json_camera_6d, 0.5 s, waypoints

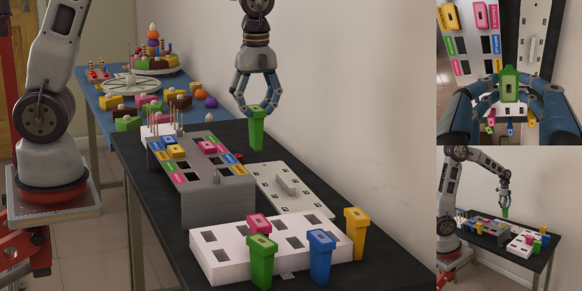R 88 -88 1536, 2 94 34, 95 -12 28, 28, tips 18 -22 147, 18 22 146, -18 21 146, -18 -23 146. Camera 698, -1 -94 -35
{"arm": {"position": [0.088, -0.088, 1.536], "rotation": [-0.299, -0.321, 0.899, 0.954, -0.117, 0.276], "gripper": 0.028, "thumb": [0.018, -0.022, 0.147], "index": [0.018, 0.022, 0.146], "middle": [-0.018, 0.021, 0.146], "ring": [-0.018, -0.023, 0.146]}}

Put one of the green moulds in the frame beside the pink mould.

{"arm": {"position": [-0.027, -0.139, 1.688], "rotation": [-0.307, -0.327, 0.894, 0.951, -0.121, 0.283], "gripper": 0.014, "thumb": [0.018, -0.009, 0.142], "index": [0.018, 0.004, 0.140], "middle": [-0.018, 0.003, 0.139], "ring": [-0.018, -0.005, 0.140]}}
